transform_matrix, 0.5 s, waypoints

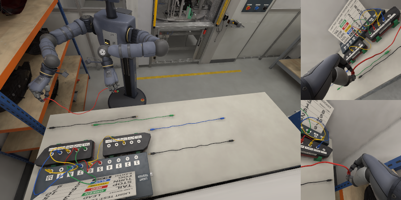R 743 -72 266, 26 -14 -96, 96 0 26, 1, tips 14 35 124, 16 58 126, 7 45 63, -10 43 56, -22 41 51. L 521 244 270, -11 12 -99, -86 -52 3, 1, tips 14 -35 125, 16 -58 126, 6 -45 63, -10 -43 56, -22 -41 51. Base. Camera 968 631 908, -58 -18 -79, -37 93 6
right matrix: 0.037 0.964 0.262 0.743 0.991 -0.001 -0.135 -0.072 -0.130 0.265 -0.956 0.266; gripper: 0.001; thumb: 0.014 0.035 0.124; index: 0.016 0.058 0.126; middle: 0.007 0.045 0.063; ring: -0.010 0.043 0.056; little: -0.022 0.041 0.051
left matrix: 0.505 -0.856 -0.107 0.521 -0.849 -0.515 0.116 0.244 -0.154 0.033 -0.987 0.270; gripper: 0.001; thumb: 0.014 -0.035 0.125; index: 0.016 -0.058 0.126; middle: 0.006 -0.045 0.063; ring: -0.010 -0.043 0.056; little: -0.022 -0.041 0.051
base: 0.000 0.000 0.000

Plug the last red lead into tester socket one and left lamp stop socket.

right matrix: 0.030 0.960 0.279 0.733 0.991 0.009 -0.136 -0.068 -0.133 0.280 -0.951 0.272; gripper: 0.000; thumb: 0.016 0.043 0.122; index: 0.017 0.050 0.123; ring: -0.011 0.043 0.056; little: -0.021 0.041 0.051
left matrix: 0.507 -0.857 -0.094 0.511 -0.850 -0.515 0.112 0.248 -0.145 0.023 -0.989 0.273; gripper: 0.000; thumb: 0.015 -0.045 0.122; index: 0.017 -0.049 0.123; ring: -0.011 -0.043 0.056; little: -0.021 -0.041 0.051
base: -0.111 -0.010 0.184
